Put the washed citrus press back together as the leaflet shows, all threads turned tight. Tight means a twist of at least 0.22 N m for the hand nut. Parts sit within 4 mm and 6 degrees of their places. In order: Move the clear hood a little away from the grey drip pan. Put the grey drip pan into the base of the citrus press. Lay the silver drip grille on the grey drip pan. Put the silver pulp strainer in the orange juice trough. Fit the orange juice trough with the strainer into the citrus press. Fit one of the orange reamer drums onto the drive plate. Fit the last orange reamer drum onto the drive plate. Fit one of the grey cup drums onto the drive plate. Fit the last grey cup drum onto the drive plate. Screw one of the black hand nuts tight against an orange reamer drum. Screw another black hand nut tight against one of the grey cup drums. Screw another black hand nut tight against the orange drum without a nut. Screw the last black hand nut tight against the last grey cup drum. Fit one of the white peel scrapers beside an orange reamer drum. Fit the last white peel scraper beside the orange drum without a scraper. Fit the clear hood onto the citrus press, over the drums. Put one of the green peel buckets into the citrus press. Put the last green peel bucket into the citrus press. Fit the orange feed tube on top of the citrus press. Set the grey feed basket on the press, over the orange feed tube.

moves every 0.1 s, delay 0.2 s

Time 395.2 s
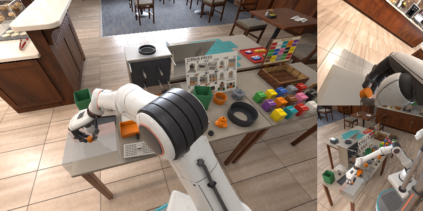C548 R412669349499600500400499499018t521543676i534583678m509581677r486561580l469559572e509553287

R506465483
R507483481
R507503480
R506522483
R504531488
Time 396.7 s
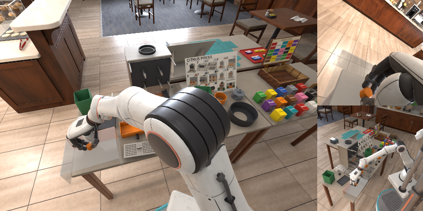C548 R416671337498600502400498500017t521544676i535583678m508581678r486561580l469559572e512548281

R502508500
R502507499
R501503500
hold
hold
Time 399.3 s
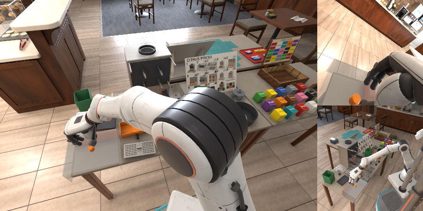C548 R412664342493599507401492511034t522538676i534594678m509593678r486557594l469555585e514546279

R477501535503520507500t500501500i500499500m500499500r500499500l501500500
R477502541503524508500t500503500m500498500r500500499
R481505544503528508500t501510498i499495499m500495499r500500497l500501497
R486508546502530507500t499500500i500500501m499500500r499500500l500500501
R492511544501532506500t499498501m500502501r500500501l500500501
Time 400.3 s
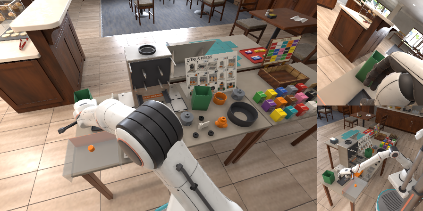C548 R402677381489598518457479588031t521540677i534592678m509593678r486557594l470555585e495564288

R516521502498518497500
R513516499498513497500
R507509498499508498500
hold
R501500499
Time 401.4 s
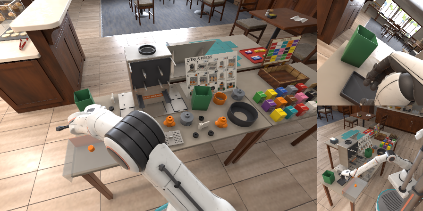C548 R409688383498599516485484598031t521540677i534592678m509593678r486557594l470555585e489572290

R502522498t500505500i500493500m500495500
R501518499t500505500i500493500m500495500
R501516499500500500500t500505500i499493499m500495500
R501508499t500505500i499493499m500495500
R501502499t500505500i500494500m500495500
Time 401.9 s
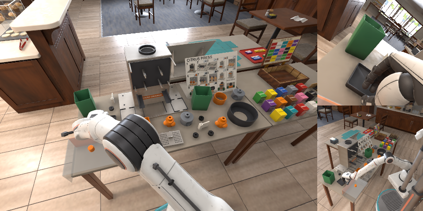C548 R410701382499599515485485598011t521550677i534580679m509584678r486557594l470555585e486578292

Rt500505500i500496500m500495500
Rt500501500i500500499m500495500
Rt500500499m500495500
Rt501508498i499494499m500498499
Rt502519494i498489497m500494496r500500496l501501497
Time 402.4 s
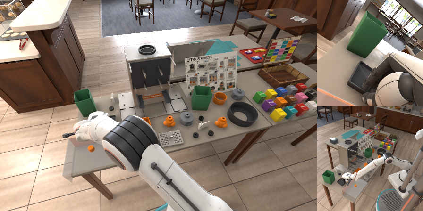C548 R410702382499599515485485598001t521554677i534576678m509577678r486557594l470555585e486579292

Rt503529490i496484495m499490494l501501496
Rt503529488i496484493m499488493r500500496
Rt503529488m499487493r500500496l501501496
Ri496484494m499487493r500500496
Rr500500496l500501497
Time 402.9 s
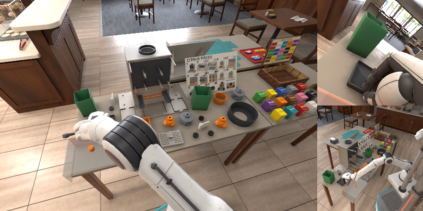C548 R410702382499599515485485598000t521557677i534574678m509576678r486557590l470556581e486579292

R501496499r500501496l500501497
R501485499502500499500
R501472497503500499500t504529488r499501496l500501497
R501461493503499499500
R503456488502499499500r499501497l500501497
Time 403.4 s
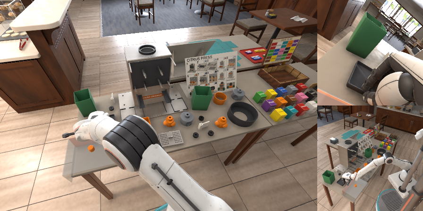C548 R410698382500599517485484597000t521557677i534573679m509576678r486558584l470558576e487575290

R505452482
R507450475r500502498
R509452470
R509458467500500499500
R509469468
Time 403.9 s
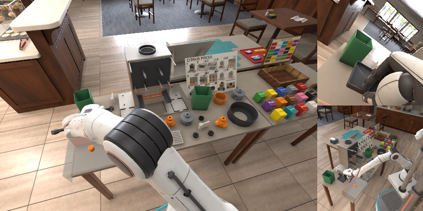C548 R413674374500598520484481597000t521557677i534573679m509576678r486559580l469559573e496558280

R508481472
R506492483
hold
hold
hold
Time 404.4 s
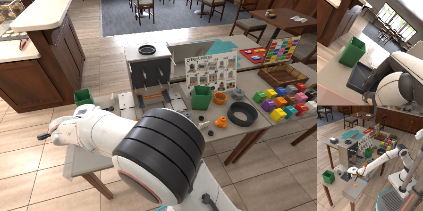C548 R416662361500598520484480597000t521557677i534573679m509576678r486560580l469559572e502550273

hold
B503495500
B508486500
B515476500
B520467500
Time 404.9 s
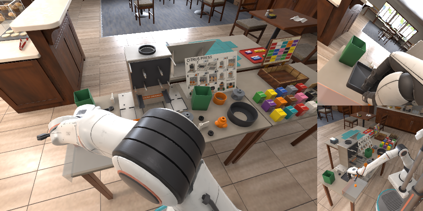C548 R417663361501598519484481597000t521557677i534573679m509576678r486560580l469559572e504550273

B525459500
B529452500
B531448500
Rt505529488i495484493r499502499 B533446500
B534444500
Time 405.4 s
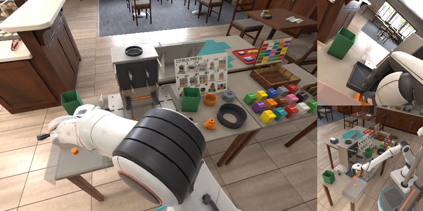C548 R416662361501598519484481597000t521557677i534573679m509576678r486560580l469559572e506550273

B534444500
B532447500
B530451500
B526457500
B521465500
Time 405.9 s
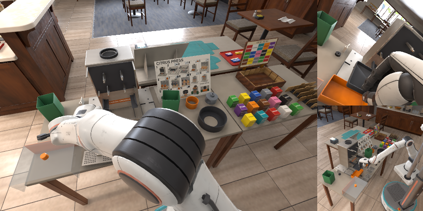C548 R416662361501598519484481597000t521557677i534573679m509576678r485561579l469559572e505550273

B516473500
B511482500
R500498499
hold
hold
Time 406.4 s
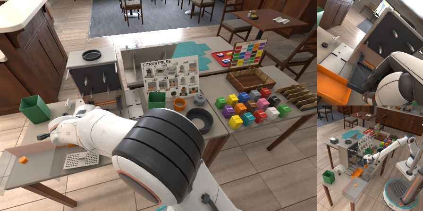C548 R415662361500598519484481597000t521557677i534573679m509576678r485561579l469559572e501550273

hold
hold
hold
hold
R503487494501499501500
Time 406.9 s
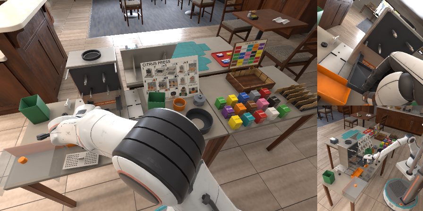C548 R416662361501598519484481597000t521557677i534573679m509576678r485561579l469559572e502550273

R505475488502498502500
R506469486502497503500
R506473486501497502500
R506472486501497502500
R507470484502497502500
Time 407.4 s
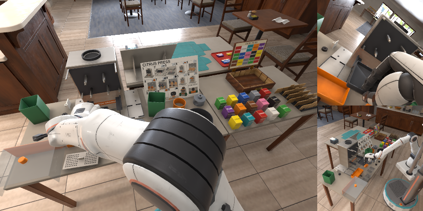C548 R418653356497598522481478596000t521557677i534573679m509576678r485561579l469559572e510543267

R509463481503497503500
R511456479503496505500
R513450478504494506500
R515451481505493505500
R512469494504494502500
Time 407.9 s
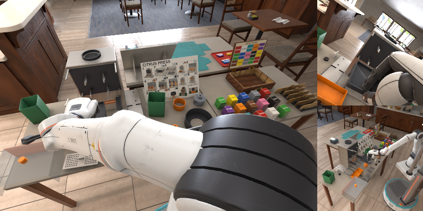C548 R421633347488596527477471593000t521557677i534573679m509576678r485561579l469559572e528535256

R507491510502495499500t506528489
R500519526500498496500
R496538536499500494500
R494551539498501494500
R493552539498502494500
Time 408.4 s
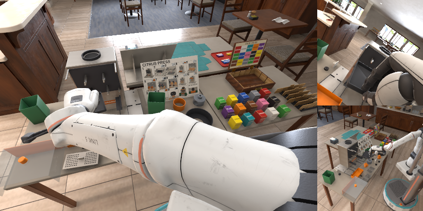C548 R424627351486595530469467589000t521557677i534573679m509576678r485561579l469559572e527535258

R493553538498503495500
R493553538498503496500
R494552536499502497500
R494547532500502498500
R495538526500501499500
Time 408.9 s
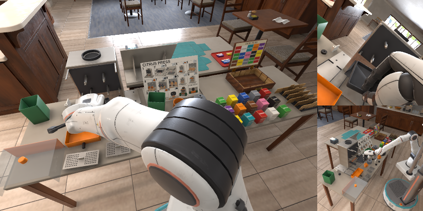C548 R421657371499597524469477592000t521557677i534573679m509576678r485561579l469559572e507549277

R496529520501501499500
R497522516501501500500
R496519514
R497518514501501500500
R497521512t506531488i497487495
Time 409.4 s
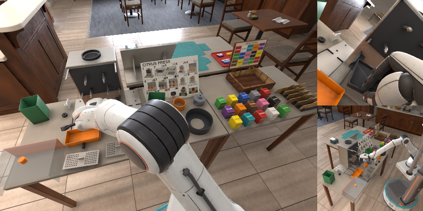C548 R418675384502597522470479593000t521556677i534573678m509576678r485561579l469559572e498560287

R497522512i497490496m499491495
R498522512500501499500t503527488i497490495m499492496
R499519512t503526489i496489495
R499519512
R499519511500500500500i497489495
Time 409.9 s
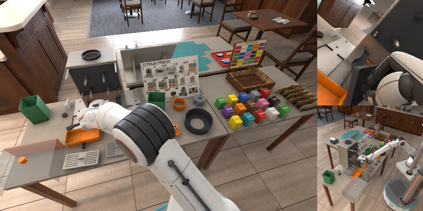C548 R416686391503598522471480594000t521561676i533571677m509572675r485561579l469559572e493570293

R500519510
R501511506
Rt503523491i497490496m500493497r500501498l500501499
Rt502514494i499494497m499497499r500501497l499501497
R500499499t502506497i500498499m499501501r500501497
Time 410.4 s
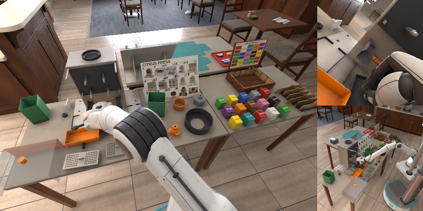C548 R416695396504598521471481594000t521561675i533571677m508572675r485561579l469559572e491576296

R500499499t501499499i501502500m499504502r500502498l500501498
Rm500504502r500499502l501499502
Rr500498505l502498505
Rr500497507l502497506
Rt502505499i499498500m500498499r500498506l501498505
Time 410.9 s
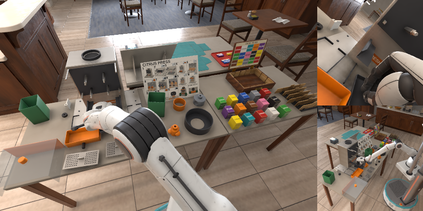C548 R416695396504598522471480594000t521559675i534573678m508576677r486562578l468560570e491576296

Rt503515495i498492498m500493497l501499503
R501493497t503514495i498493497
R503482492t502502499i500503500m500501499r500500503l501499503
R505472485499500499500t501488501i502512501m501511501r500498507l501498504
R507469476498500497500t500482502i501513501m501513501l501498505
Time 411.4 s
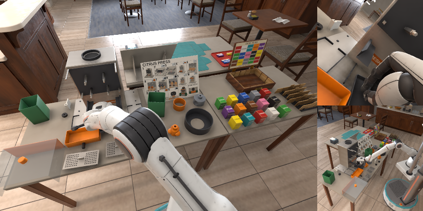C548 R416693395503598522471480594000t521562674i534572678m508574677r486559585l469557577e492574295

R509472469496499495500m501511501r500498505l501498504
R512477464494498493500i499506500r500500503l501500503
R513484467492498492500
R510494476491498491500l500501502
R506504489491498492500t500501500
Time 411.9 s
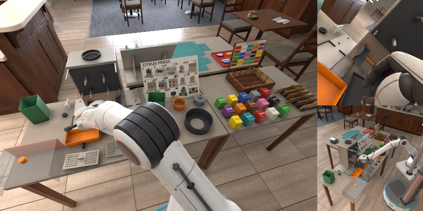C548 R421679380510598517468487594021t521545676i535587679m509588678r486557593l470555583e498560286

R502511499493498494500i499499499
R500510505495498496500
hold
hold
hold
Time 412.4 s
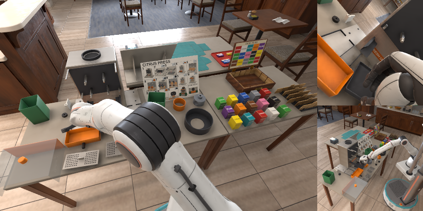C548 R423682377520598506464502593021t521545676i534587678m509588678r486557594l470555585e496563288

hold
R502506499t500503500i500497500m500496500
R503512499t500505499i500499500m500498499r500500499l501500499
R503515498t500500501m500499500r500500501l501500500
R503514498t500503500i500499500m500498500r500499500
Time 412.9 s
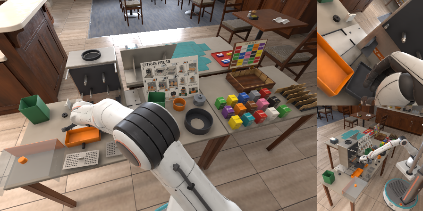C548 R423684377520598506464502593018t521547676i534586678m509586678r486557594l470555585e496564288

R503514498500501501500t501511497i499494499m500494499r500500497l500501497
R503513499t500501499i500501500m500500501r499500500l500500501
R502508499t500507498i500497499m500498499r500501498l500500499
Rt499493502i501502501m500502501r500500502l500499502
Rt500496502
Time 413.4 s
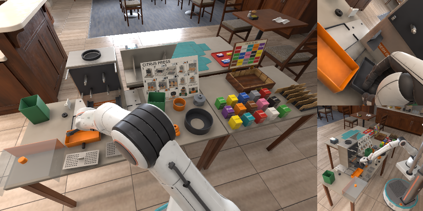C548 R425692376520598505465502594010t522553675i533584677m509583678r486557593l470556584e494566290

hold
hold
Rm500501500
hold
Rt500506500i500495500m500495500
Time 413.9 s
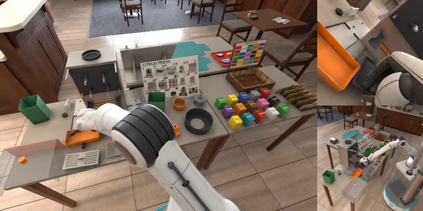C548 R425692376520598506465502594014t522549677i534584678m509584678r486557594l469555585e494566290

Rm500495500
Ri500495500m500495500
Rt500505500i500494500m500495500
Rt500505500i500495500m500495500
Ri499495500m500495500
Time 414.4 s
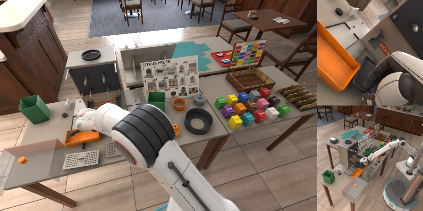C548 R425692376520598506465502594003t522555677i534579678m509579678r486557594l469555585e494566290

Rt501510496i498495498m500496497r500500499l501501499
Rt502521492i497491496m499492495r500500496l501501496
Rt503529487i497487494m499488493
Rr500500496l501501496
Ri497486494m499486493r500500496l501501496
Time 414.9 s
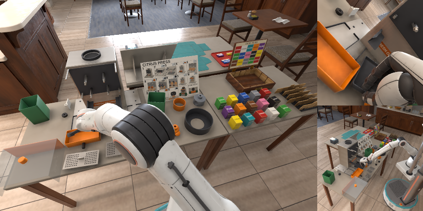C548 R425692376520598505465502594000t522557677i533576678m509577678r486557591l470556582e494566290

Rt503527489r500500496
Rr500501496l500501497
Rr500501496l500501497
hold
R501494499r499501496l500501497
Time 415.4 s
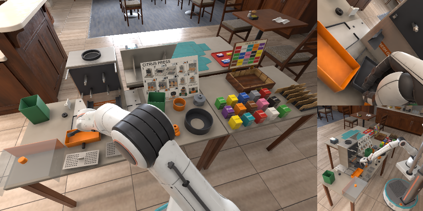C548 R425692376520598505465502594000t522558676i534575678m510576678r486557585l470557577e494566290

R501487498
R501482496501499501500
R501482493503499501500r500502498l500501498
R502483489504498502500
R502485485504496502500
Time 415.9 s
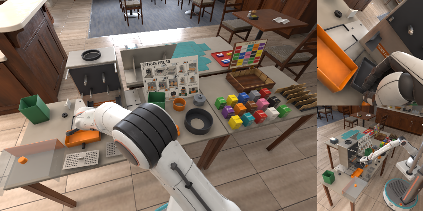C548 R425687375519598507464501593000t522558676i534575678m510576678r486558581l469559574e496562287

R502486480503493502500
R502488475502489502500
R501489471501486502500
R501489470499484503500
R499490471498481503500
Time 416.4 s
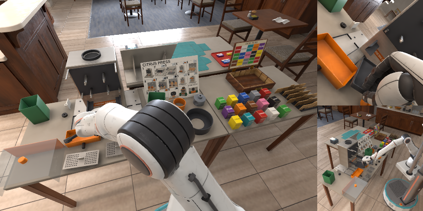C548 R425679365513598515452493587000t522558676i534575678m510576678r486560580l469560572e503552279

R498491473498480504500
R496493477497480505500
R494496483497480505500
R491498491497480505500
R490502498496480506500
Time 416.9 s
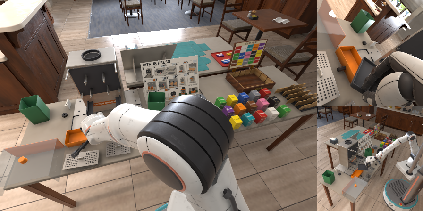C548 R422675351501599515424491565000t522558676i534575678m510576678r486560580l469560572e512545275

R487503507496481506500
R486505514497482505500
R485506519497484505500
R486507523498486505500
R487506525499488505500
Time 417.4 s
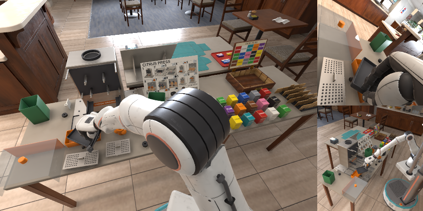C548 R414677352489599508407487534000t522558676i534575678m510576678r486560580l469560572e510552286

R488506524500490505500
R489508523500492505500
R491509520500493504500
R494510516501495503500
R496511510501497502500
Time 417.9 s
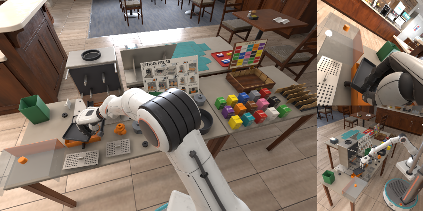C548 R407682364482598503403482515000t522558676i534575678m510576678r486560580l469560572e505564298

R498510505
hold
hold
hold
R501499500501500501500
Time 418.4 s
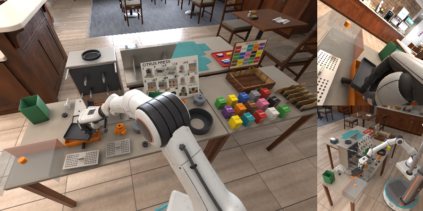C548 R405686368480598503403480510000t522558676i534575678m510576678r486560580l469560572e504569302

R501500499
R501506499500500502500
R501512499500500504500
R502513499t504527489i497487495m497485492r499501499
R501507499
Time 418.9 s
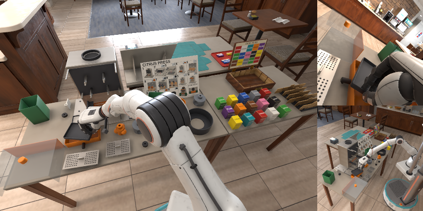C548 R405688368478598504403478510000t522558676i534575678m510576678r486560580l469560572e503570303

R500502499
Rm500486493r500501500
hold
hold
R500500499500501500500t502514495i498493497m499493496
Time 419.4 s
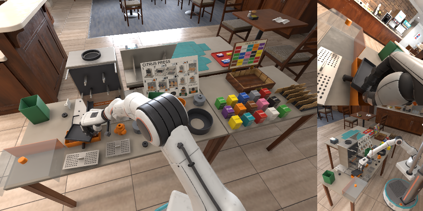C548 R405691368477597504403476510000t522558676i535576678m509576678r486561579l469560572e503571304

Rt499500500i499500500m498500500r500499500
Rt500499500i500501500m499501500
Rt500499500i500502500m499501500
R501500499t500498500i500502500m500502500
Rt500498500i500503500m500503500
